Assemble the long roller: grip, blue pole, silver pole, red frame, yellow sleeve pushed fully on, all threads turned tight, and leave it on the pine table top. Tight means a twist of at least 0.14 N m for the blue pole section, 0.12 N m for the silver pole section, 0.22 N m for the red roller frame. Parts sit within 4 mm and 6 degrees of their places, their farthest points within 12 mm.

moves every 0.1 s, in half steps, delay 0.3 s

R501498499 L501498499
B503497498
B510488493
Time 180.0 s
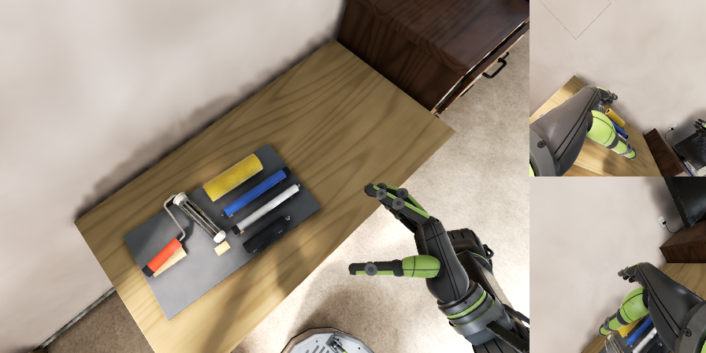C569 R535599271408520532528480594096t515488623i521606624m504606625r487607622l472604602e601654269 L478648194547496588588510453096t515512623i521394624m504394625r487393622l472396602e489699080

B519476487
B527465482
B533459478
B535456476
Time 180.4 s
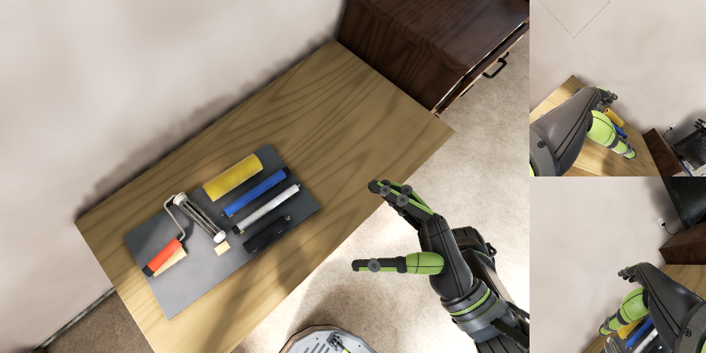C569 R536598273408520534530479593096t515488623i521606624m504606625r487607622l472604602e603654271 L479647197548496587587510452096t515512623i521394624m504394625r487393622l472396602e489699083

L498500499 B534457476
B530462479
B523471484
B515481489
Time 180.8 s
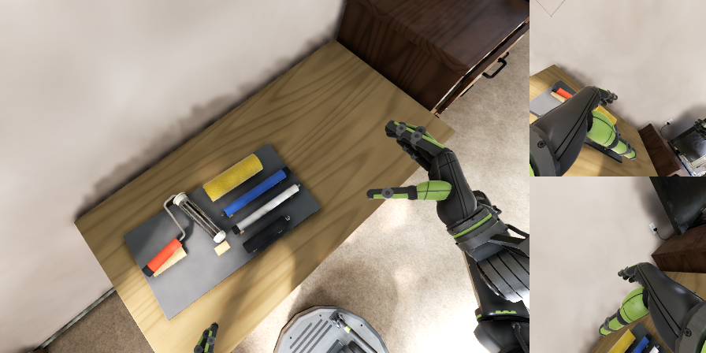C569 R548599302411520540536480591096t515488623i521606624m504606625r487607622l472604602e613654290 L485648229554497584584510446096t515512623i521394624m504394625r487393622l472396602e487699111

hold
hold
hold
hold
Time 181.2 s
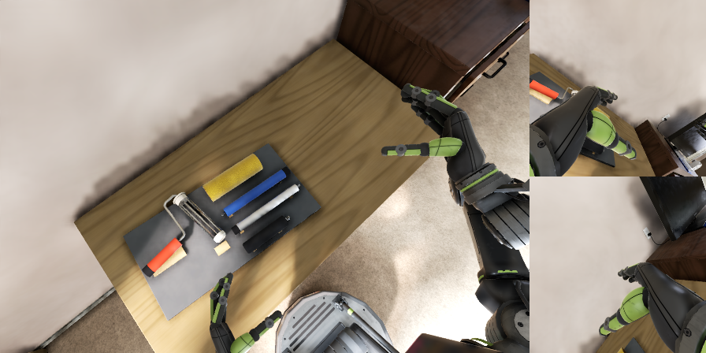C569 R556599317412520544540480590096t515488623i521606624m504606625r487607622l472604602e621653305 L491648248558497581581510443096t515512623i521394624m504394625r487393622l472396602e486698131

hold
hold
hold
hold
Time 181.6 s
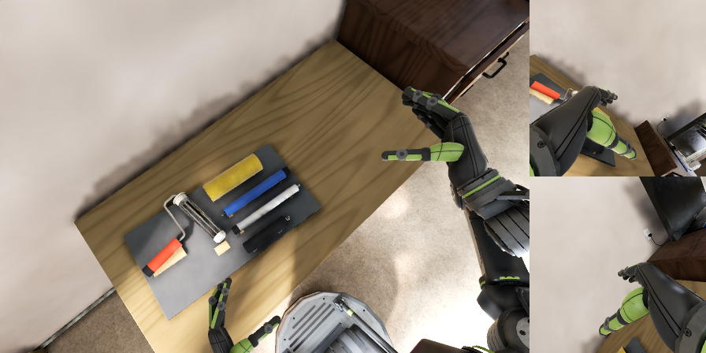C569 R555598315412520544540480589096t515488623i521606624m504606625r487607622l472604602e621654305 L490648245558496582581510443096t515512623i521394624m504394625r487393622l472396602e486698132

hold
hold
L489504505495500504500t500495501i500505501m500506500r500506500l500504502
L479510512489500509500t500489501i500512501m500512500r500512500l500509505
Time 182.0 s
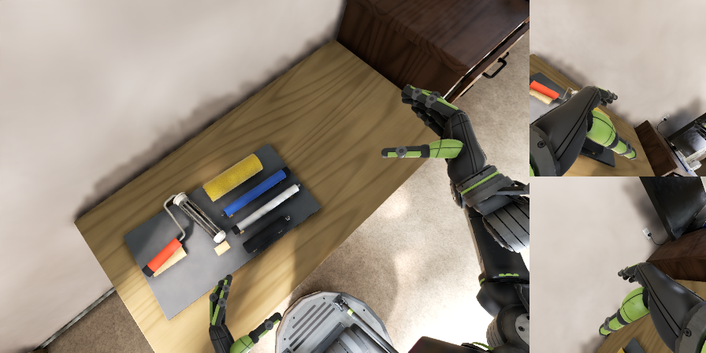C569 R556599316412520544540480589096t515488623i521606624m504606625r487607622l472604602e621654305 L490648246558496582581510443096t515512623i521394624m504394625r487393622l472396602e486699132

L467516518485500514500t500488501i500514501m500512500r500512500
L457518521481500516500t500487500i500511500m500512500r500512500l501506503
L451522526477500521500t500488500i500511500m500512500r500512500l501509503
L447526528473502523500t500488500i500511500m500512500r500512500l501510502
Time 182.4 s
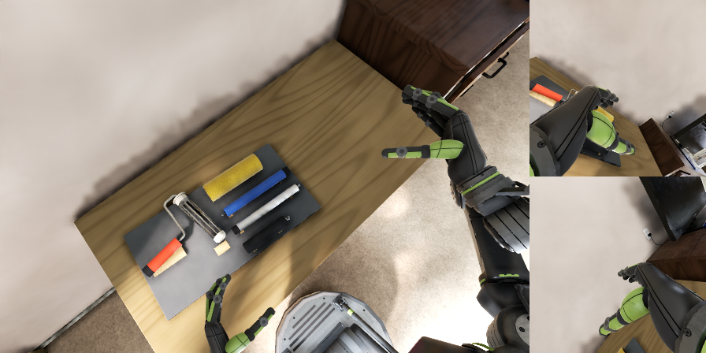C569 R556599316412520544540480589096t515488623i521606624m504606625r487607622l472604602e621654305 L488649248558502582581510442091t515506624i521401626m504400625r487400622l472400605e483696132

L444528529473500523500t500488500i500511500m500512500r500512500l500512501
L444526529473500523500t500489500i500504500m500502500r500505500l500507500
L446526530473500523500t500498500i500504500m500504500r500504500
L445526531472500524500t500498500i500504500l500503500
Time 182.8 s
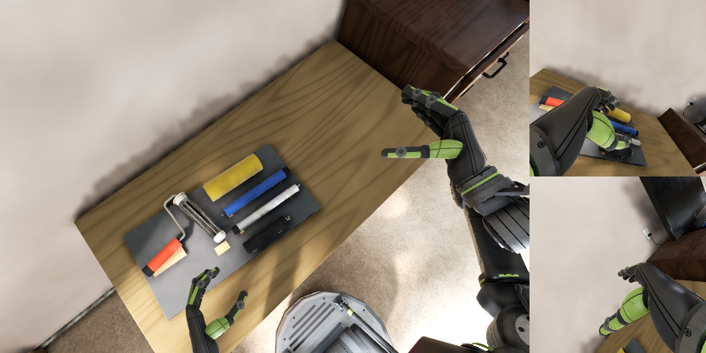C569 R555599316412520544540480589096t515488623i521606624m504606625r487607622l472604602e621654305 L475656254556527578579512439056t515489624i521418626m504418625r488417622l473414609e470686134

L445528531472500524500t501483497i500512498m500508499
L446526530473500523500t500500499i500501500m500501500
L448526531473500523500t500504500i500497500
L448526531472498524500
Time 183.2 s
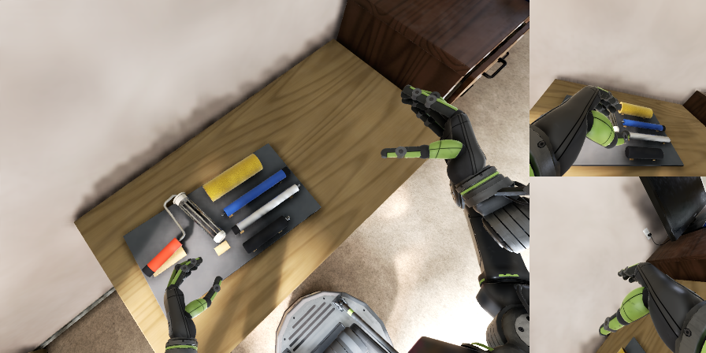C569 R555599316412520544540480589096t515488623i521606624m504606625r487607622l472604602e621654305 L463664261550552569576513436043t515482624i521425626m504423625r488423622l473420609e460677141

L448528531472498524500
L448528531473500523500i500499500
L446528533473500523500
L446528533475500524500
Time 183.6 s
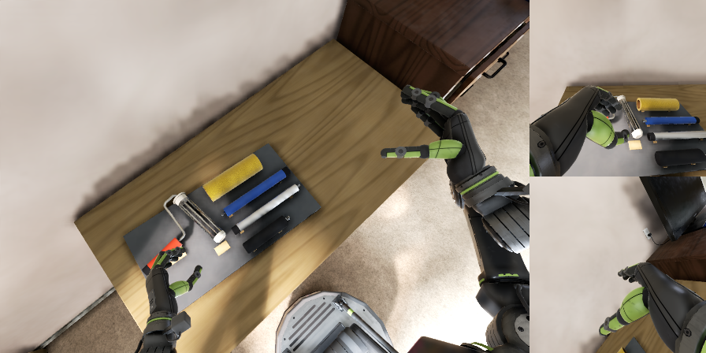C569 R555599316412520544540480589096t515488623i521606624m504606625r487607622l472604602e621654305 L450671267539573556574512433043t515482624i521425625m504424625r488423622l473421609e455672153

L449528532475500524500
L454532529476500522500
L467544521483500517500
L483552510490500510500
